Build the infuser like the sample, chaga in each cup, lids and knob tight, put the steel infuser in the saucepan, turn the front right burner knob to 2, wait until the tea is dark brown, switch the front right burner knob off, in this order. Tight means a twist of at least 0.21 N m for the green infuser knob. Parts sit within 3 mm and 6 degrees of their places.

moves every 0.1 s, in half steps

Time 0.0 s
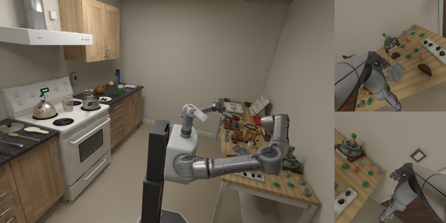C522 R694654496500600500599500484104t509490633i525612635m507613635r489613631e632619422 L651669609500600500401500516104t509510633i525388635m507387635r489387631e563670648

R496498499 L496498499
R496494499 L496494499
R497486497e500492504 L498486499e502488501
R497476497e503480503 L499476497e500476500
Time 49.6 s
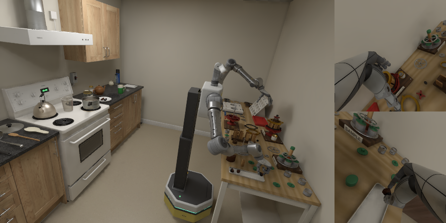C522 R706719521500600501598500478011t515531634i517568636m507547573r489545565e599651495 L769633698500600500416500554104t509510633i525388635m507387635r489387631e680549756

R609488451498502501500e596500501
R609490451498504499500e594504509
R607490452e595504515
R608490454499502498500e597502519
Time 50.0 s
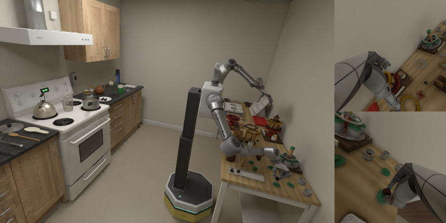C522 R730717510499600501597501476011t515531634i517568636m507547573r489545565e620650496 L770633698500600500416500554104t509510633i525388635m507387635r489387631e679549756

R608492454499502498500e601500526
R609494451e605498533
R609494451498504499500e609494540
R605494452
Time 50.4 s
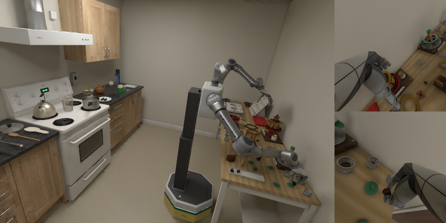C522 R751716500499600501597501475011t515531634i517568636m507547573r489545565e643649503 L770633698500600500416500554104t509510633i525388635m507387635r489387631e679549757

R599496454
R577504464497502497500
R551510475
R523508487
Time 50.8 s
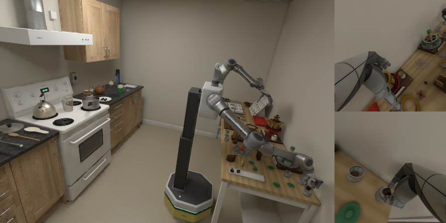C522 R771717492499600501596501474011t515531634i517568636m507547573r489545565e663646514 L770633698500600500416500554104t509510633i525388635m507387635r489387631e679549757

hold
hold
hold
hold
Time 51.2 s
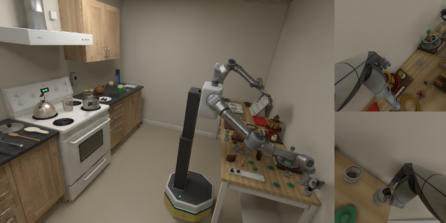C522 R773717490500600500596500473011t515531634i517568636m507547573r489545565e664646515 L770633698500600500416500554104t509510633i525388635m507387635r489387631e679549757

hold
R499500502
hold
hold
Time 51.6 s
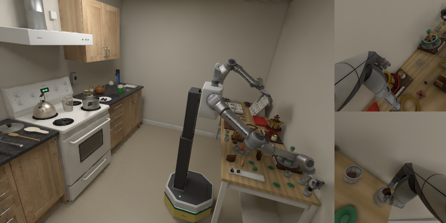C522 R774718491500600500596500473011t515531634i517568636m507547573r489545565e664647516 L770633698500600500416500554104t509510633i525388635m507387635r489387631e679549757

hold
R494506502t501502500i500498500
R494514500t500501500i500499500
Rt500499500i500501500
hold
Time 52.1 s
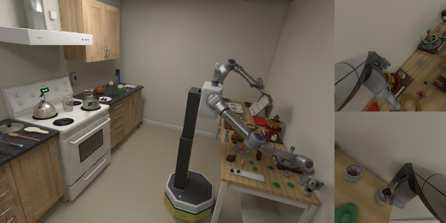C522 R773720490500600500596500473012t515530634i517569636m507547573r489545565e665648516 L770633698500600500416500554104t509510633i525388635m507387635r489387631e679549757

R496498501t500499500i500501500
Rt500499500i500501500
Rt499495500i500506500m500500501r500500501
Rt499493500i500508500m500500502r500499503
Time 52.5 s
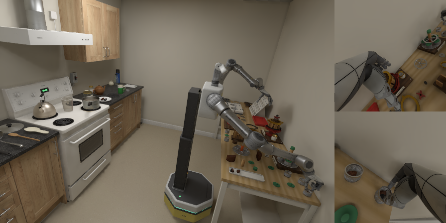C522 R773720490500600500596500473014t515529634i517570636m507547573r489545565e665648516 L770633698500600500416500554104t509510633i525388635m507387635r489387631e679549757

R498494501t499495500m500501504r500499504
R498486501t500499500r500499504
R496468501m499500504
R496456501r500500502
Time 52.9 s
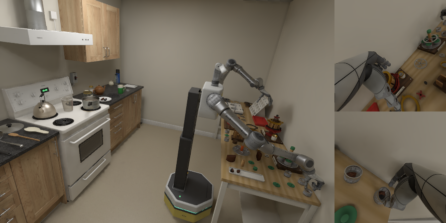C522 R773718490500600500596500473023t514523634i517577636m507548577r489543570e664646515 L770633698500600500416500554104t509510633i525388635m507387635r489387631e679549757

R496468501m500500502
Rm500500501
hold
hold
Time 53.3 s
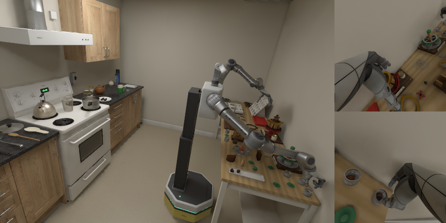C522 R773713490500600500596500473022t514524634i517577636m507547580r489544571e663645513 L770633698500600500416500554104t509510633i525388635m507387635r489387631e679549757

Rt500499500i499502500m500500501
Rt499492501i501511501m499501512
Rt497480502i502520502m499512535
Rt495472500i506528500m498543550
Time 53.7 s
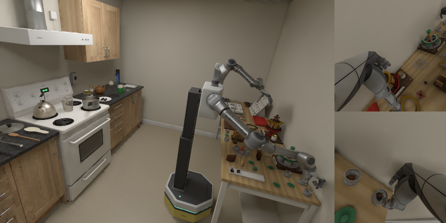C522 R773713490500600500596500473031t513519635i517585637m506547589r489544571e663645513 L770633698500600500416500554104t509510633i525388635m507387635r489387631e679549757

Rt496475497i505521497m501557538
Ri506513497m501549516
Rm502527503
Rm501517499
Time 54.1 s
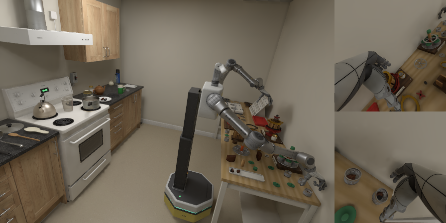C522 R773713490500600500596500473102t509490633i525612635m506605637r489544571e663645513 L770633698500600500416500554104t509510633i525388635m507387635r489387631e679549757

R500494500500500500500m501513498
Rm500511497
R499494504t501507501i500494501m500501498
R495494512t502510501i500490501m500495499
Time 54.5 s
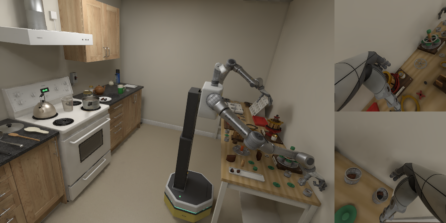C522 R772714491500600500596500473103t509492633i525610635m507610636r489544571e662645513 L770633698500600500416500554104t509510633i525388635m507387635r489387631e679549757

R492496515t502512500i500488500m500492499
R486500516t502510500i500490500m500490500
R484500517t502510500i500490500m500489500
R484500517t502510500i500490500m500489500
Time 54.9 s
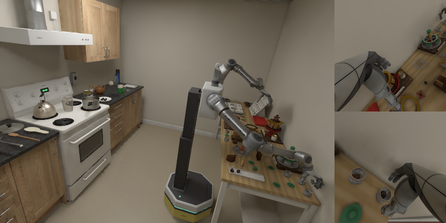C522 R771714494500600500596500473075t511506634i525595636m507598635r489544571e659647511 L770633698500600500416500554104t509510633i525388635m507387635r489387631e679549757

R484502517t502511500i500490500m500489500
R486502516t502511500i500490500m500490500
R486500516t502510501i500489500m500490500e493500496
R481502520t501509501i500490500m500489500
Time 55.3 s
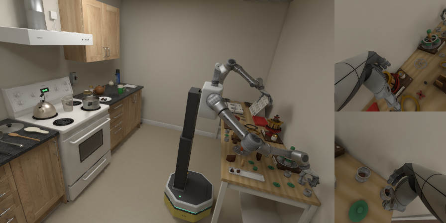C522 R768714498500600500596500473047t514520634i525582636m507584635r489544571e656648510 L770633698500600500416500554104t509510633i525388635m507387635r489387631e679549757

R479504522t500502500i500495500m500495500
R480506526t500503500i500497500m500495500
R480504524m500498500
R480504524t500504499i500498499m500498499r500500498
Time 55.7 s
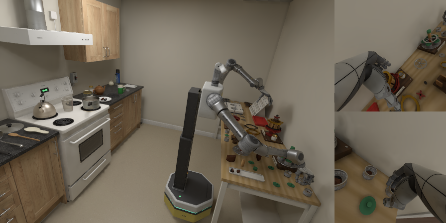C522 R764716503500600500596500473036t514524634i525576636m507577635r489544571e651650508 L770633698500600500416500554104t509510633i525388635m507387635r489387631e679549757

R480502524t500502500i500499500m500499500r500499500
R479504522m500499500r500500501
R483504519i500501500r500500501
R488506516
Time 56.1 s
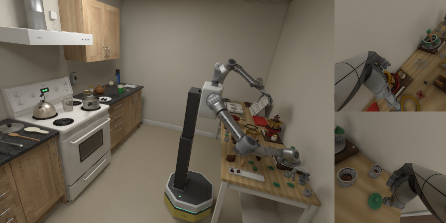C522 R760717507500600500596500473033t515526634i525575635m507576635r489543572e647652507 L770633698500600500416500554104t509510633i525388635m507387635r489387631e679549757

R489506511
R491506511
R491506511
R491506511
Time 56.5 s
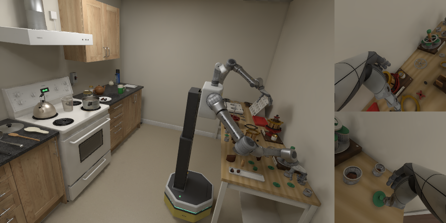C522 R758718510500600500596500473033t515526634i525575635m507576635r489543571e646654507 L770633698500600500416500554104t509510633i525388635m507387635r489387631e679549757

R490506509
R490506509
R492504508
hold
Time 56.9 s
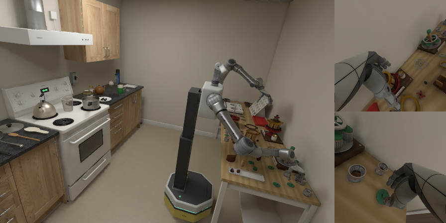C522 R757720512500600500596500473033t515526634i525575635m507575635r489543571e645655507 L770633698500600500416500554104t509510633i525388635m507387635r489387631e679549757

R496498501
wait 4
R498496499
hold
hold
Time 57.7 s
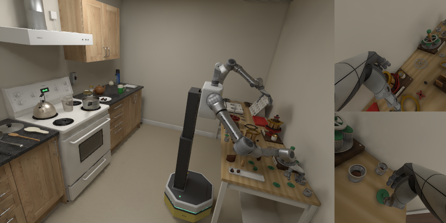C522 R757720512500600500596500473033t515526634i525575635m507575635r489543571e644655507 L770633698500600500416500554104t509510633i525388635m507387635r489387631e679549757

hold
R499520496t501504500i500498500m500497500
R500538492t501506500i500496500m500495500
R498538492m500495500
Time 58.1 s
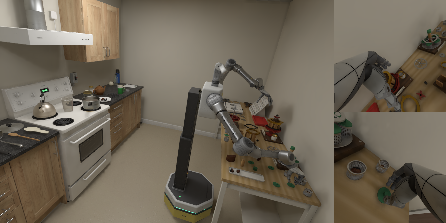C522 R757725511500600500596500473025t515531634i525573635m507572635r489543571e645657509 L770633698500600500416500554104t509510633i525388635m507387635r489387631e679549757

R497528497t501505500i500496500m500495500
R498514501t501504500i500496500m500495500
Rt501504500i500496500m500495500
Rt501504500i500496500m500495500
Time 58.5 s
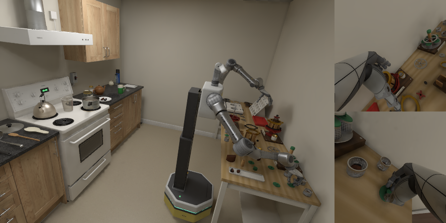C522 R757728511500600500596500473015t516536634i525568635m507565635r489543571e645658510 L770633698500600500416500554104t509510633i525388635m507387635r489387631e679549757

Rt501504500i500496500m500495500
Rt501504500i500496500m500495500
Rt500500499i500496500m500499500
Ri500496500
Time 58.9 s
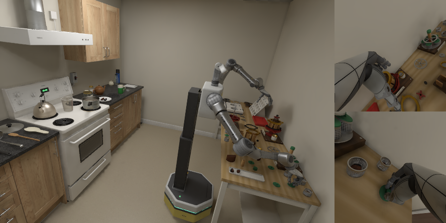C522 R757728511500600500596500473009t516537634i525563635m507563636r489543571e645658510 L770633698500600500416500554104t509510633i525388635m507387635r489387631e679549757

Ri500496500
Rt500499500i500495500
Rt500505499i500499499m500497499r500500499
R498492499t501510498i499498499m500495498r500500497
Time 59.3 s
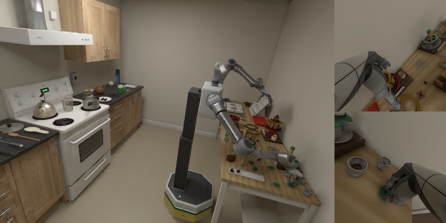C522 R757728511500600500596500473008t516537634i526561635m507562635r489543571e645659510 L770633698500600500416500554104t509510633i525388635m507387635r489387631e679549757

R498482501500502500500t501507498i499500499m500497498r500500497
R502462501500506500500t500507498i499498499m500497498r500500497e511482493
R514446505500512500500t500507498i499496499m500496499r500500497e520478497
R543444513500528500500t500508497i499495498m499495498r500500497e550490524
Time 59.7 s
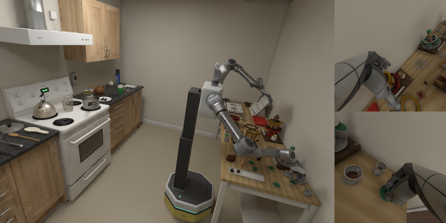C522 R759719511500600500594500466007t517538634i525561635m507562635r489543567e646655509 L770633698500600500416500554104t509510633i525388635m507387635r489387631e679549757

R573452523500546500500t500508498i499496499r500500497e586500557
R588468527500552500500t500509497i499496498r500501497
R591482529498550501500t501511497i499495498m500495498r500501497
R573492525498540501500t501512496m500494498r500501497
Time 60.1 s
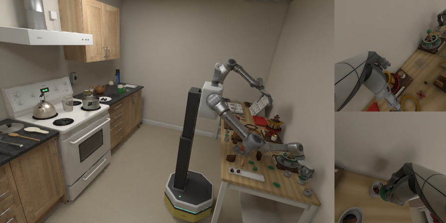C522 R778714517500600501576501435006t517539634i525561635m506561635r489544563e667655524 L770633698500600500416500554104t509510633i525388635m507387635r489387631e679549757

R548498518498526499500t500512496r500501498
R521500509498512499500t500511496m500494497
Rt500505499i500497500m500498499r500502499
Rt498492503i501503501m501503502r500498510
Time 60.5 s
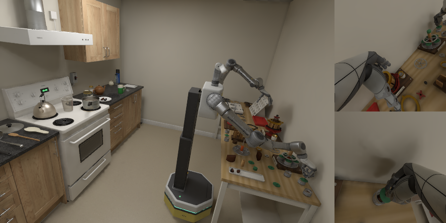C522 R783714518500600500570500429000t518546632i525558634m506556633r489546561e675653533 L770633699500600500416500554104t509510633i525388635m507387635r489387631e679549757

Rt499495503i501500501m501500502
Rt499498502i501498501m500499502
Rt500498501i500501501m500503501
R498496499t499494500i500507500m500509500
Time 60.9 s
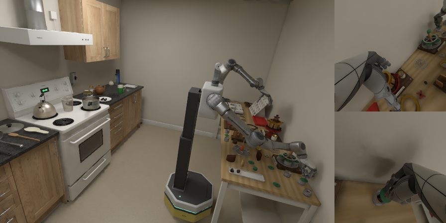C522 R783714518500600500570500429001t517541634i526559636m507558635r489543571e675654533 L770633699500600500416500554104t509510633i525388635m507387635r489387631e679549757

R495494497t498491500i500511500m500512500
R495494495t498489500i500512500m500512500
R495496495t498490500i500511500m500511500
R496496495t499493500m500507500
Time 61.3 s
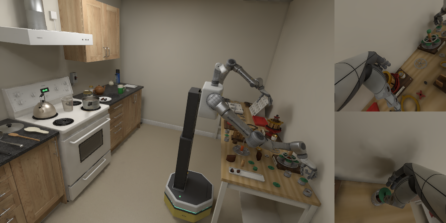C522 R783713517500600500570500429029t515528634i526574635m507574635r489543571e675653533 L770633699500600500416500554104t509510633i525388635m507387635r489387631e679549757

Ri500503500
R497496497
R495494495
hold
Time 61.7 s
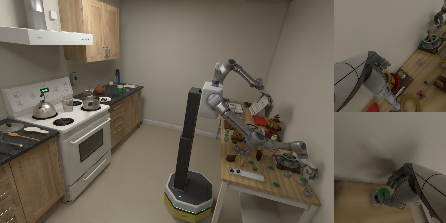C522 R783713517500600500570500429033t515526634i526575635m507575635r489543571e675653532 L770633699500600500416500554104t509510633i525388635m507387635r489387631e679549757

hold
hold
R497512497t501504500i500497500m500498500
R496522495t501506500i500495500m500495500
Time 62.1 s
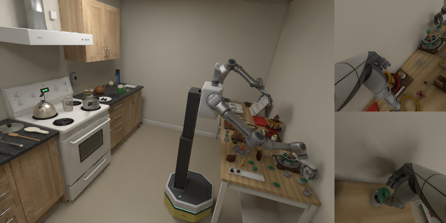C522 R782715516500600500570500429029t515528634i526573636m507574635r489543571e675653533 L770633699500600500416500554104t509510633i525388635m507387635r489387631e679549757

R495524495t501506500i500495500
R495518497t501505500i500495500m500495500
R496510499t501504500i500495500m500495500
Rt501504500i500494500m500495500
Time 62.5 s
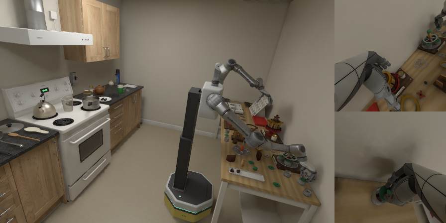C522 R782718516500600500570500429018t516534634i526568636m507568635r489543571e675655534 L770633699500600500416500554104t509510633i525388635m507387635r489387631e679549757

Rt501504500i500494500m500495500
Rt501504500i500494500m500495500
Rt501504500i500494500m500495500
Rt500499500m500495500
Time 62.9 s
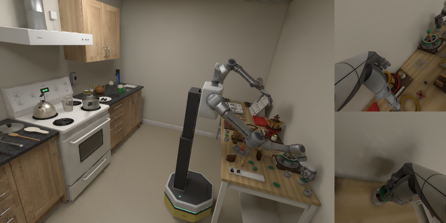C522 R782718516500600500570500429008t516538635i526561636m507562636r489543571e675655534 L770633699500600500416500554104t509510633i525388635m507387635r489387631e679549757

Rt500505499i499497499m500498499
Rt501512496i498496497m500497497r500501497
Rt502517494i498495497m499496497r500500497
Rt501515494m499495497r500500497
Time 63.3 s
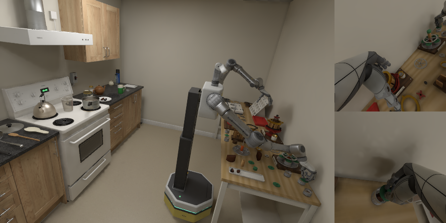C522 R782718516500600500570500429006t517540634i525561635m506562635r489544568e675655534 L770633699500600500416500554104t509510633i525388635m507387635r489387631e679549757

R498492499t501511497i499493498r500500497
R498486501t500508498i499494498m500495498r500500497
R497482505t500508498r500500497
R498482509t500509497r500501497
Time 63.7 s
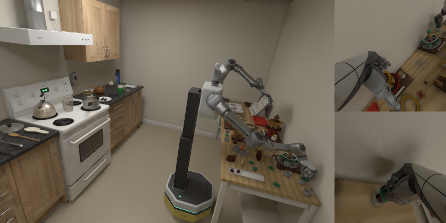C522 R783716517500600500570500429006t517539634i526560635m506562635r489544565e675654534 L770633699500600500416500554104t509510633i525388635m507387635r489387631e679549757

R498488509t500509497r500501497
R500492508502500499500t500509497r500501497
R500496506t500509497r500501498
Rt500509497
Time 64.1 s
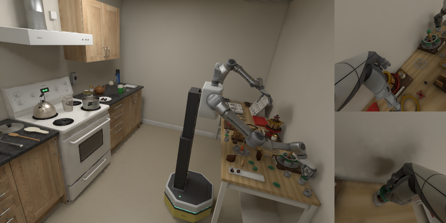C522 R783715518500600500570500429006t517539634i526560635m506562635r489545561e675654534 L770633699500600500416500554104t509510633i525388635m507387635r489387631e679549757

Rt500509497r500502499
Rt500509497
Rt500509497
Rt500509497
R496498499t500509497
Rt500509497
Rt499509497
R496496499t499509497
Rt499509498
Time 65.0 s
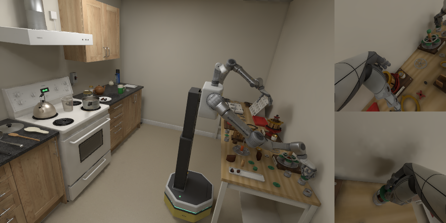C522 R783715518500600500570500429006t517539634i526560635m506562635r489547560e675654534 L770633699500600500416500554104t509510633i525388635m507387635r489387631e679549757

R496498499t499509498
R496504501t499510497
R495514504498500501500t499510497
R495518505t499510497
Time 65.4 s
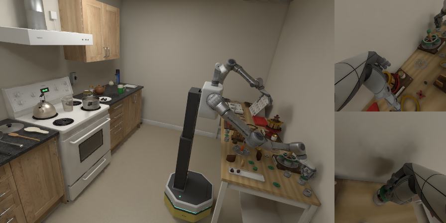C522 R783716518500600500570500429006t517539634i526560635m506562635r489547560e675655534 L770633699500600500416500554104t509510633i525388635m507387635r489387631e679549757

R495516504t499509497i499495499
R496512501t499509497
R496510499t499509497
R498512499t499509497
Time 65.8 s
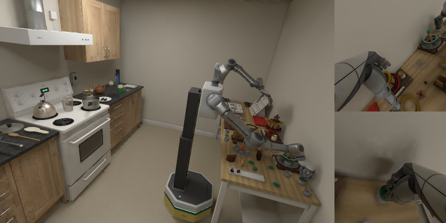C522 R782719519500600500570500429006t517539634i526560636m506562635r489547560e675656536 L770633699500600500416500554104t509510633i525388635m507387635r489387631e679549757

R498518499t499510497
R496522499t499511496
Rt499513496i499495498
Rt499514495i499494497m500495498
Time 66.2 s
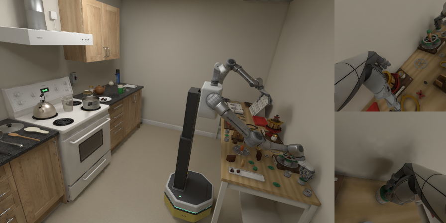C522 R782720519501600499570499429006t517539634i526559636m506561635r489547560e676656537 L769633699500600500416500554104t509510633i525388635m507387635r489387631e679549756

Rt501514496m500494498
Rt501514496
Rt501514496i498494498
Rt501514495
R496508499t501514495
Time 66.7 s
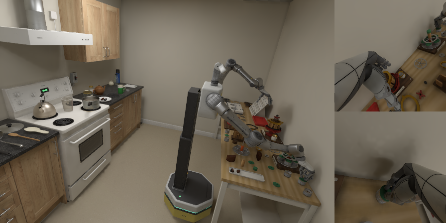C522 R782720519500600500570500429005t517539634i526559635m506562635r489547560e676656537 L769633699500600500416500554104t509510633i525388635m507387635r489387631e680549756

R496490499t501514496
R496474499t501513496
R496466499t501513496
R491454505500494500500t501513496m500493497e496482478
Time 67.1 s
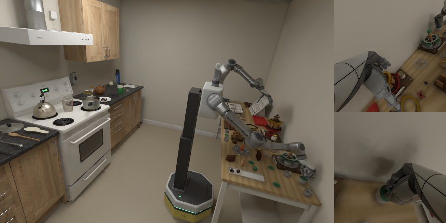C522 R783715519500600500571500429005t517540634i526560635m506562635r489547560e675655534 L770633698500600500416500554104t509510633i525388635m507387635r489387631e679549757

R487434512500482500500t501513496e487478462
R476428532500466500500t501513496e469482446
R455440562502450499500t501513496
R437460586502438501500t501513496
